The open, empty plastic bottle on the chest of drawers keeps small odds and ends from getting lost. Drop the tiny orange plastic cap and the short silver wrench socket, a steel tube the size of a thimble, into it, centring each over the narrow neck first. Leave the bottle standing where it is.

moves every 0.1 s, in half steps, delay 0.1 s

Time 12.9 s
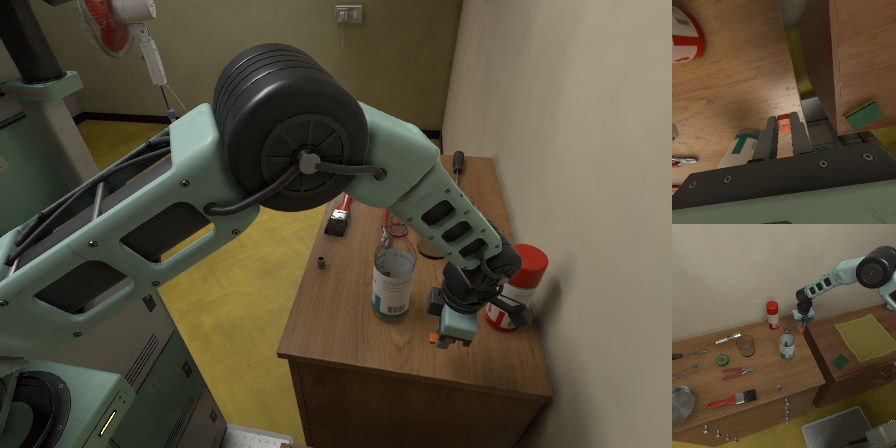C540 R538647342496599509478508403018e485532314

R482448486505482467500
R479448485507482465500
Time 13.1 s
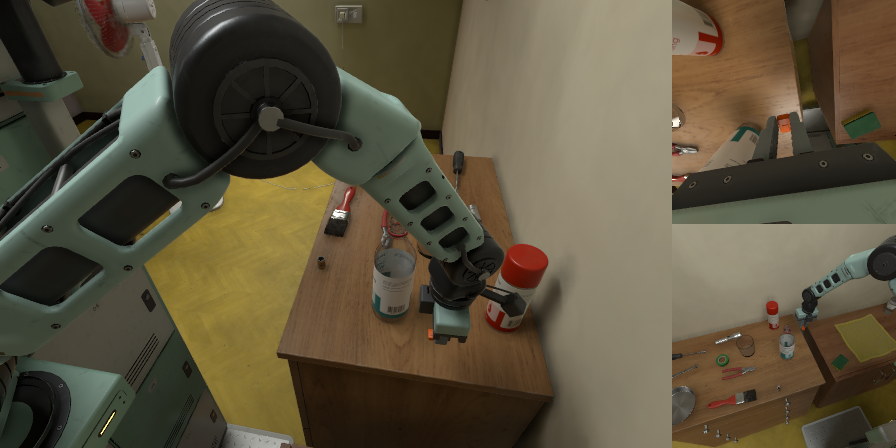C540 R537642340507599512486513402018e480523312

R477450486507482465500
R477450486507484467500
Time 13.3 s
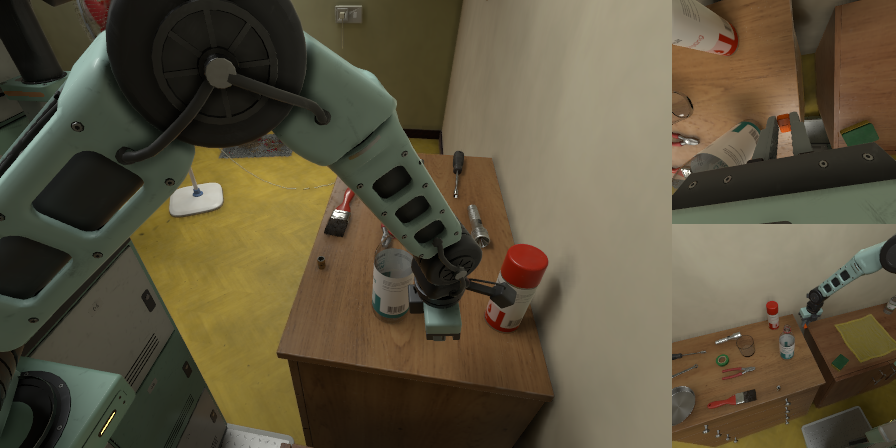C540 R535637339519597515494516402018e476515309

R476450488507482467500
R477450486507482467500
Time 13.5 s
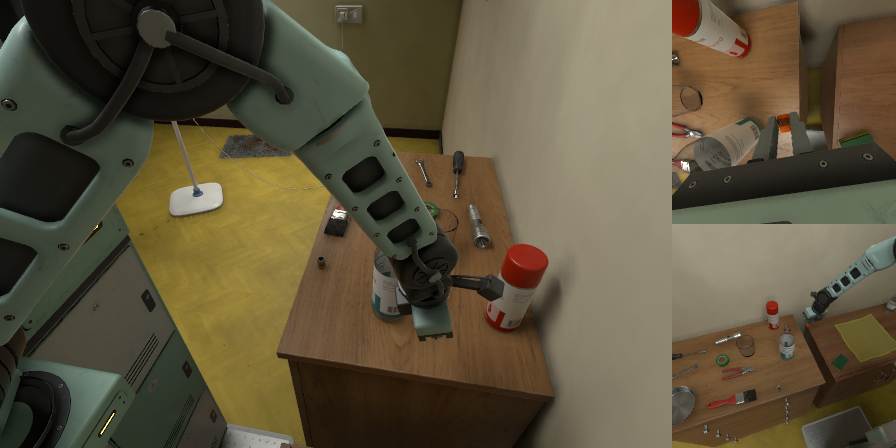C540 R533632337529594519502519402018e471509305

R476450488507482465500
R475448492509484466500
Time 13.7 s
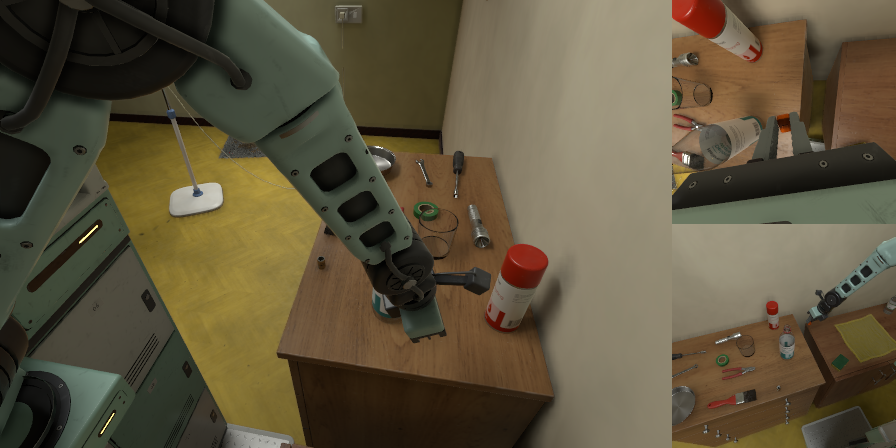C540 R530627336539589524511521403018e467504301

R474446497509482466500
R476444503507482467500
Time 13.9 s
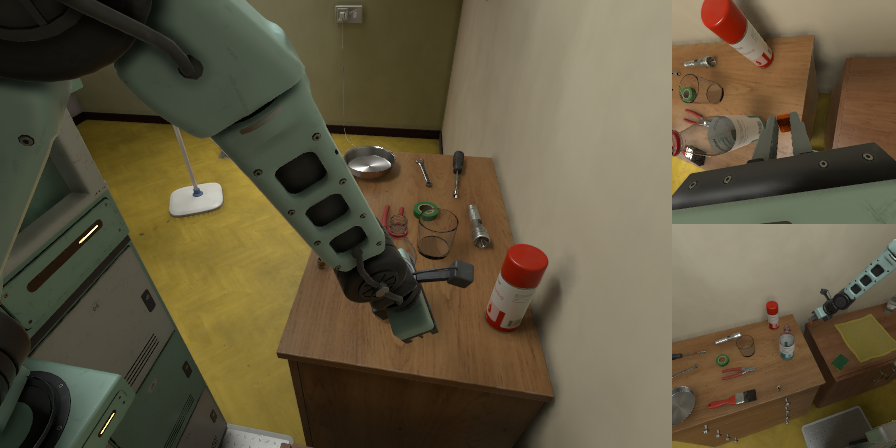C540 R528621335548583529519522404018e463500296

R478444510507482465500
R481444520509482464500
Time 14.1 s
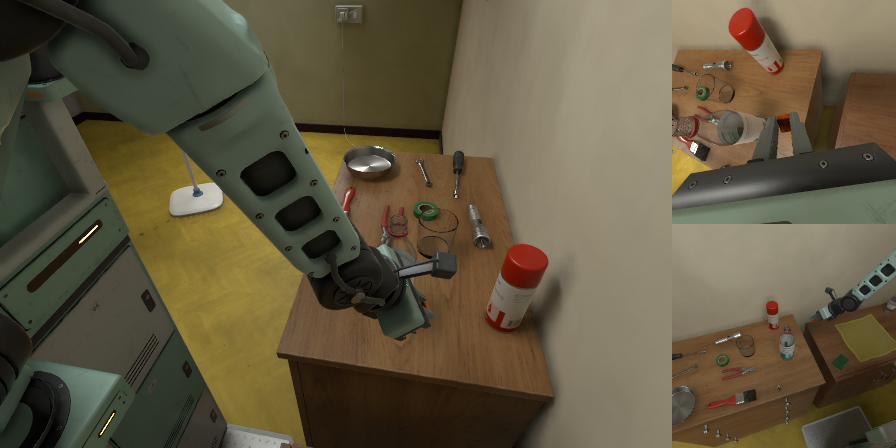C540 R525615335555576534529521407018e460497292

R483446528509482464500
R485450537507482465500
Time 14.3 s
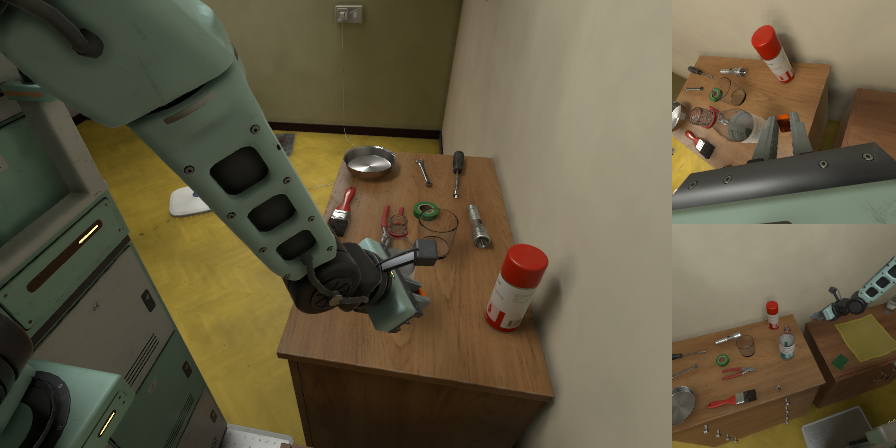C540 R524610337562567540537520409018e457495291

R489454544507484467500
R493460550509484466500
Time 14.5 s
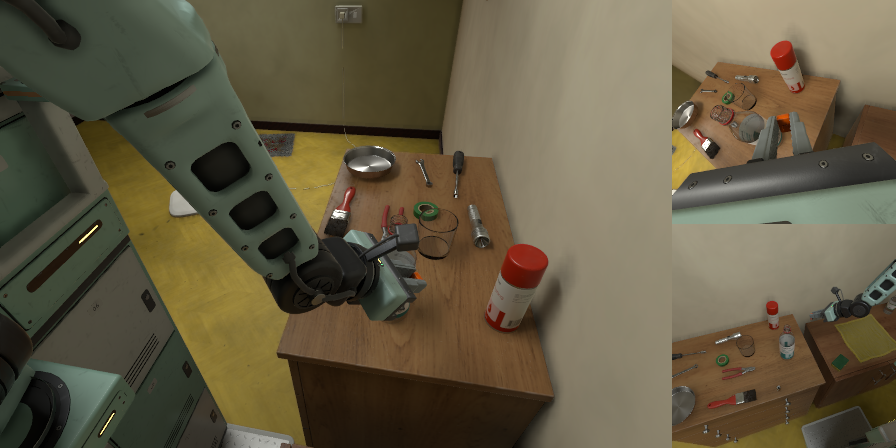C540 R522605341567558546545517412018e455494291

R497464555509482464500
R498470559507482465500
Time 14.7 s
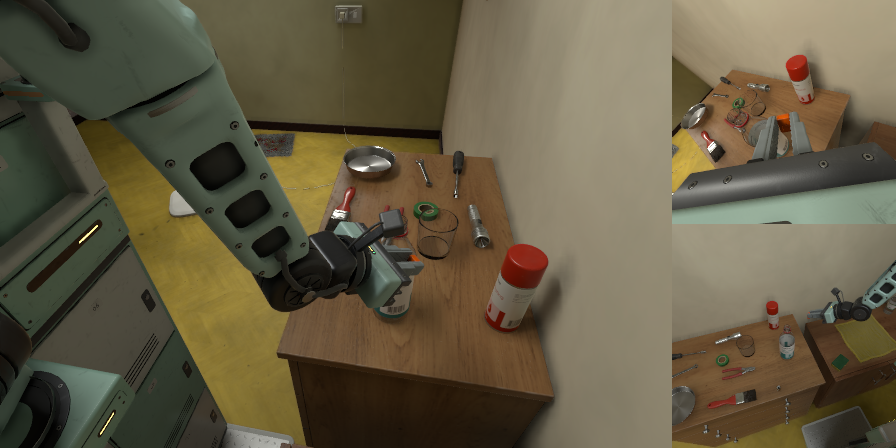C540 R522601347571548552552514416018e455494293

R501472562507482465500
R501472572507482467500
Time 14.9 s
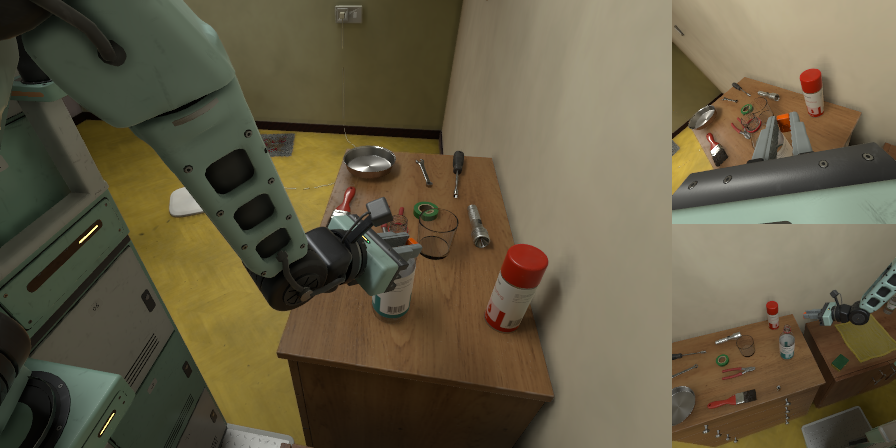C540 R522598353573538557559509420018e457496295

R499474587508484471500
R494482591506488478500
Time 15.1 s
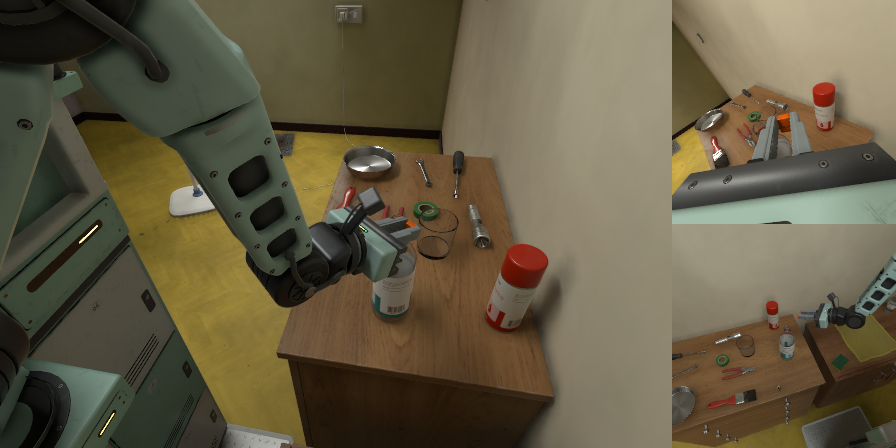C540 R522595360572528563565504424018e461498297

R490496577
R488508553501498496500
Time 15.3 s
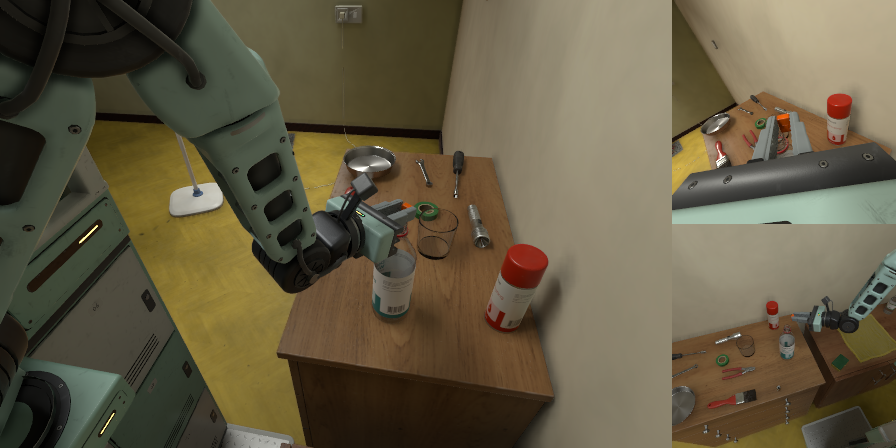C540 R522594370572522566568501426018e463501302

R488514530
R491512513
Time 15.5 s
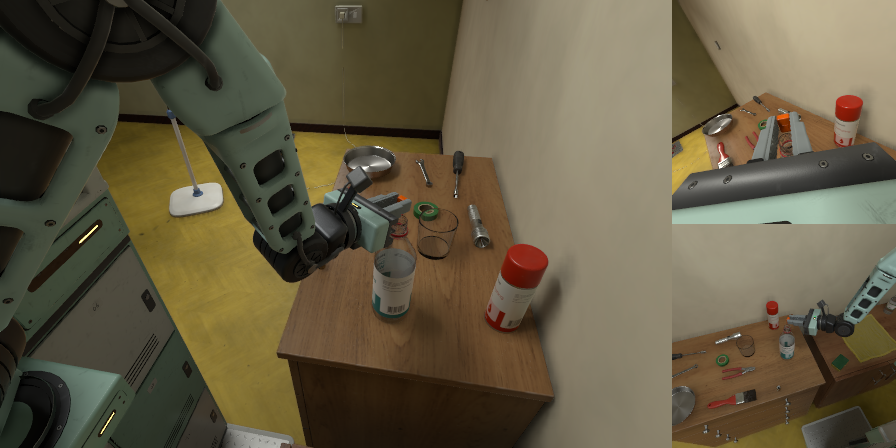C540 R521595374572521566568500426018e465503306

hold
hold
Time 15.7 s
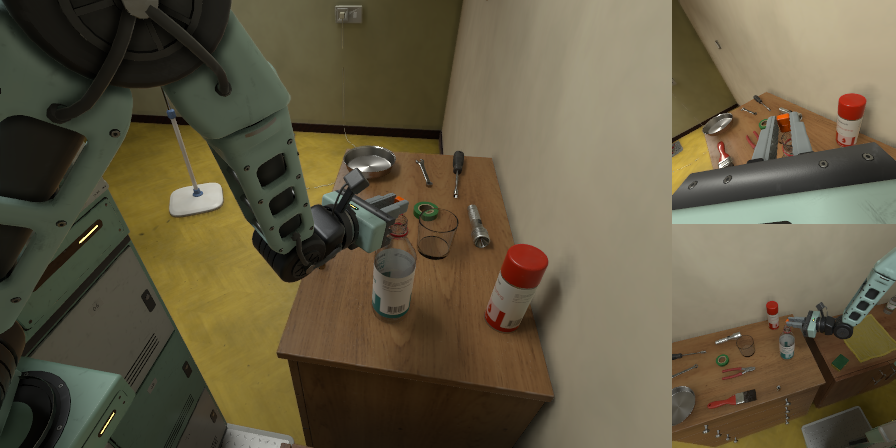C540 R520596375572521566568500426018e466505307

hold
hold
R498500501
hold
hold
R498498501
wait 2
R500506500
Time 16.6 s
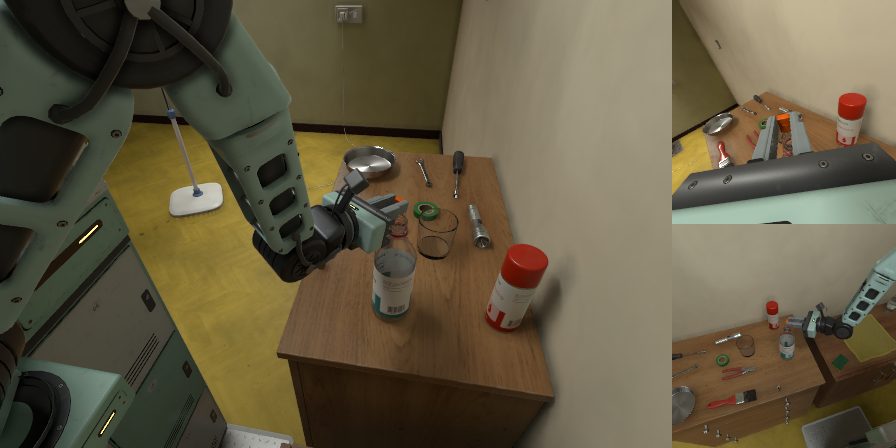C540 R520596375572521566568500426018e466505307

R500516500
R500520500
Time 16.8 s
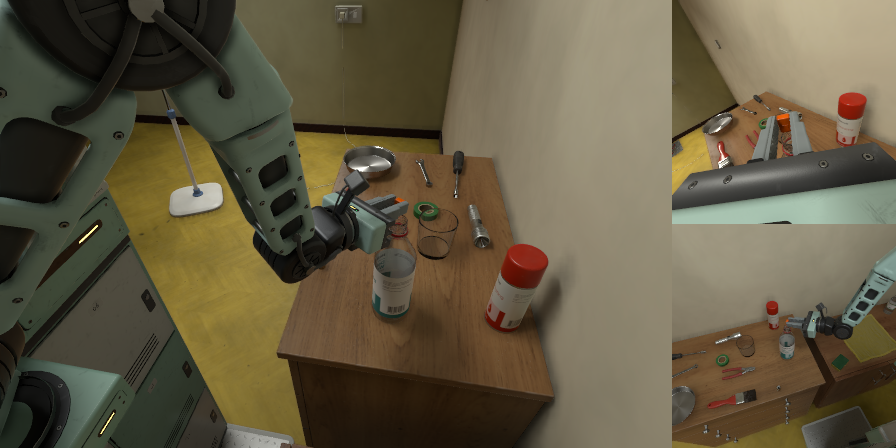C540 R520597375572521566568500426018e466505307

R498518501
R498516501
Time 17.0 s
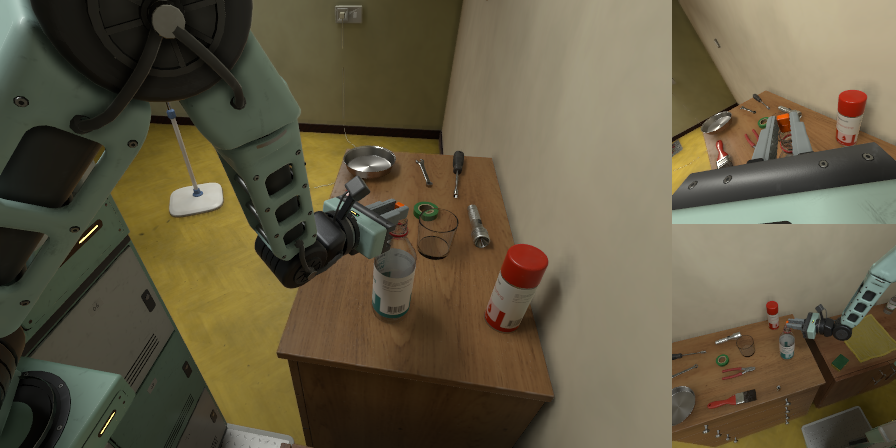C540 R520600375572521566568500426018e468507308

R498514501
hold
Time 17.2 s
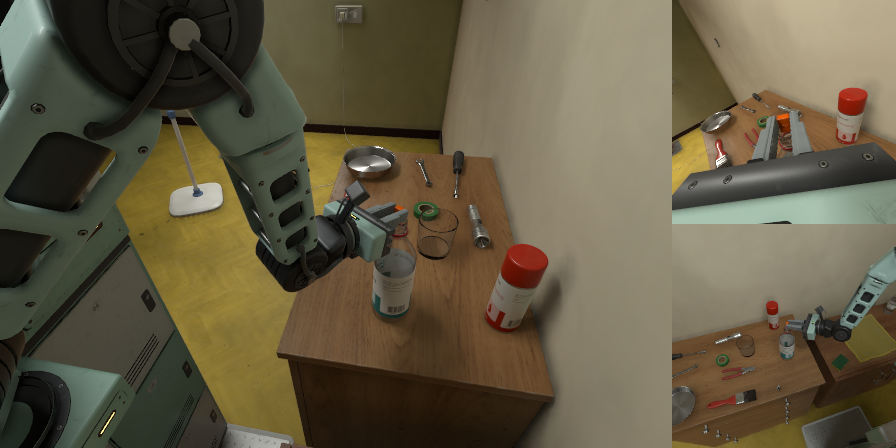C540 R520601375572521566568500426018e469508309

hold
hold
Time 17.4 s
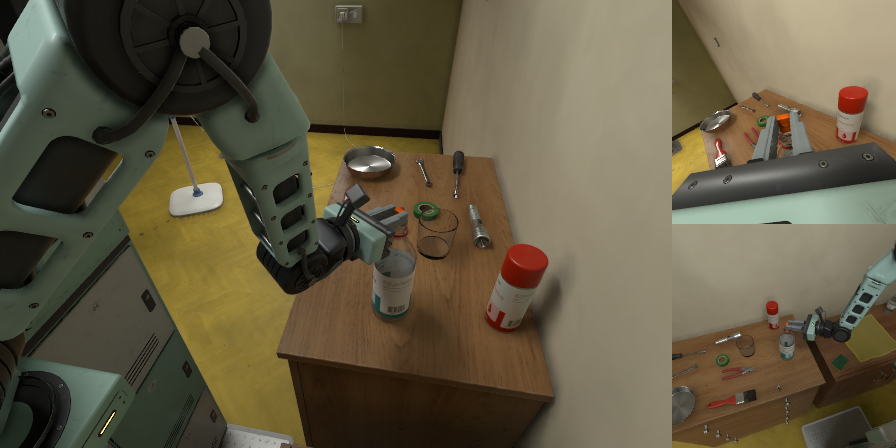C540 R520602375572521566568500426018e470509309

hold
hold
R498498501500500500520
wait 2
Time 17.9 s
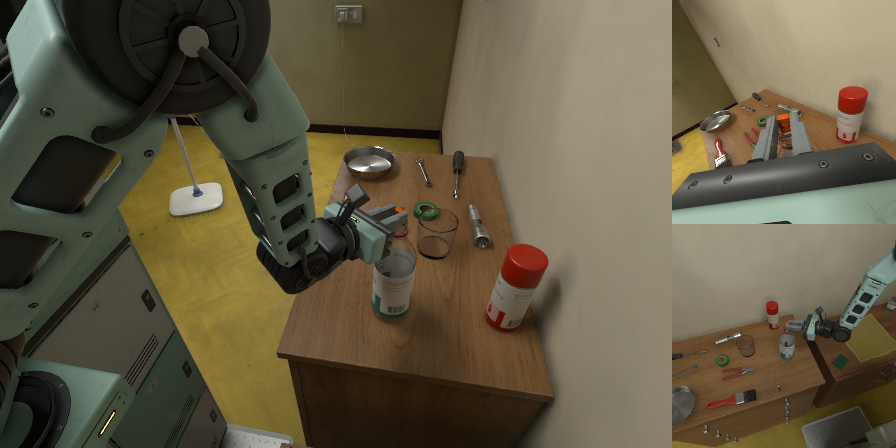C540 R520602375572521566568500426018e470509309

hold
hold
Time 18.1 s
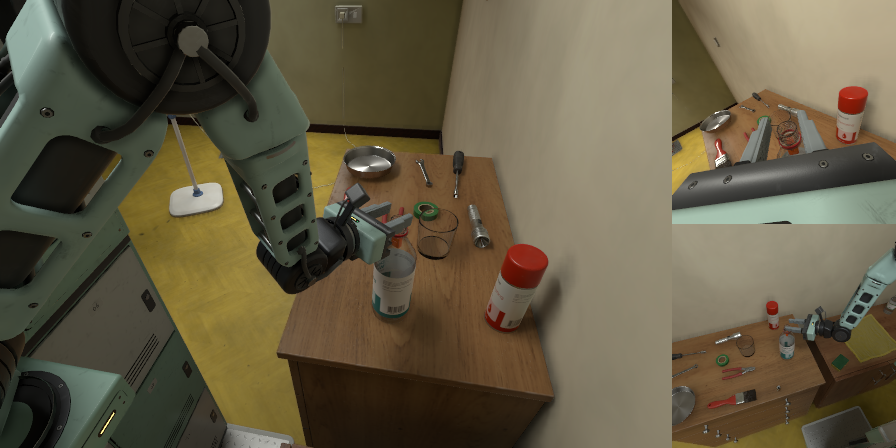C540 R520602375572521566568501426038e470509309

hold
hold
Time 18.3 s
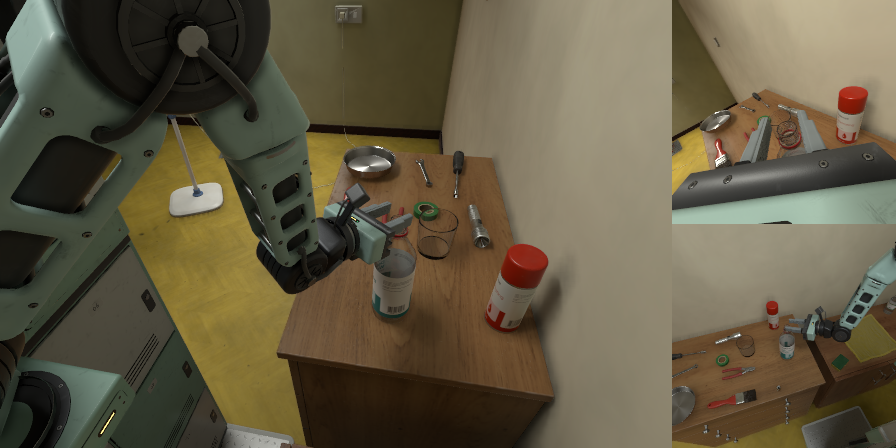C540 R520602375572521566568501426038e470509309

hold
hold
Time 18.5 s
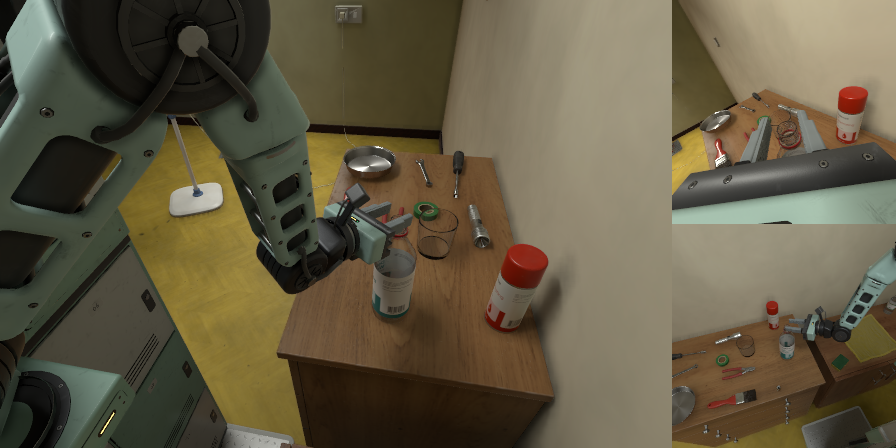C540 R520602375572521566568501426038e470509309

hold
hold
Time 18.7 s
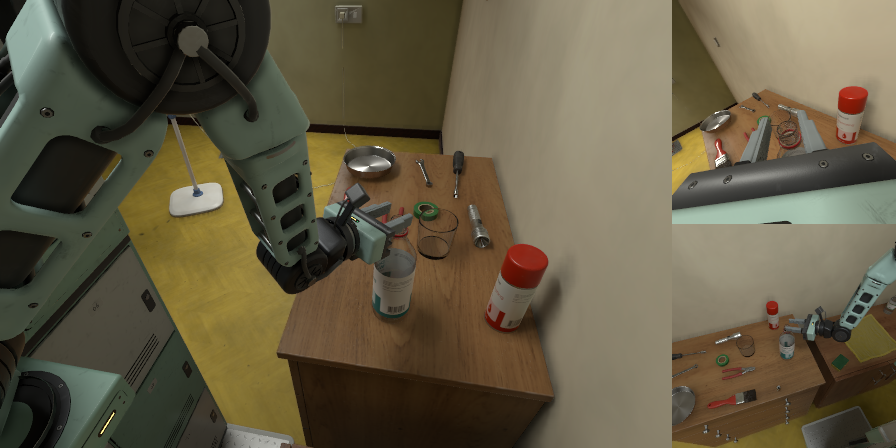C540 R520602375572521566568501426038e470509309

hold
R491492496
R479486491
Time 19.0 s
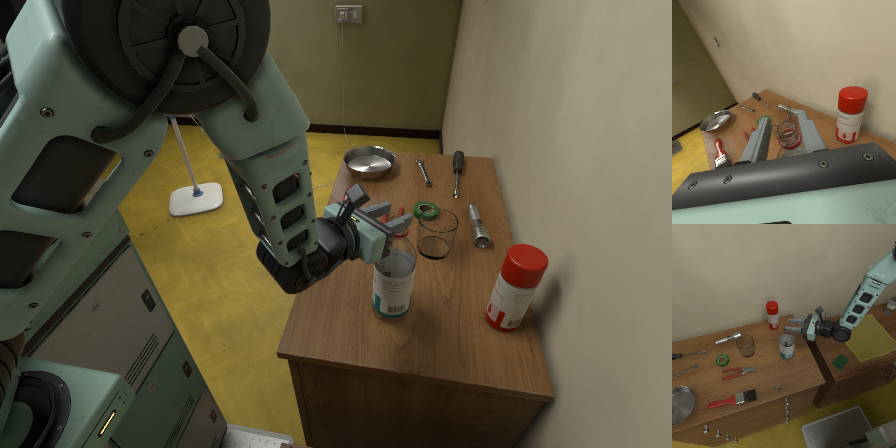C540 R520602375572521566568501426038e470509309

R456484500496498501500
R438490515488496503500
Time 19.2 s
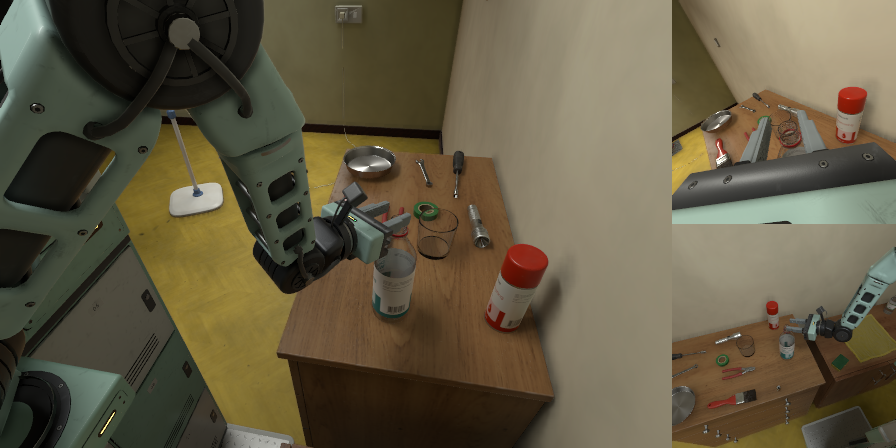C540 R519601374572521566568500426038e469508308

R435502535479490508500
R446518544472486512500
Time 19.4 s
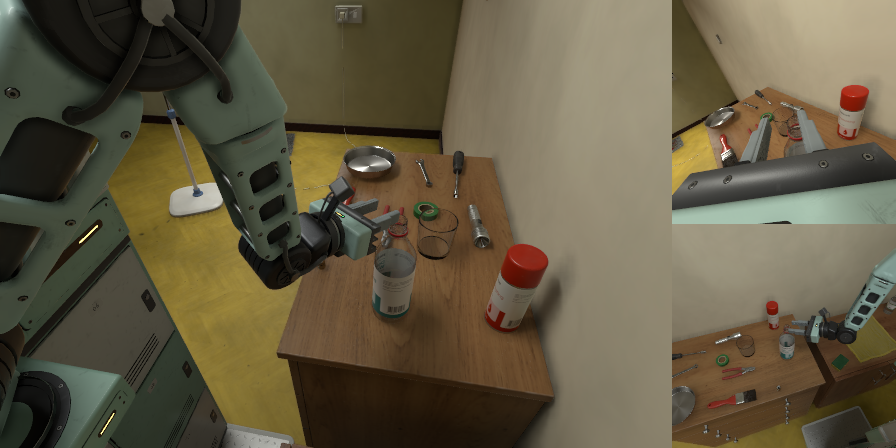C540 R513600376571524567569499427038e465505309

R461528546469482515500
R466530543467482515500
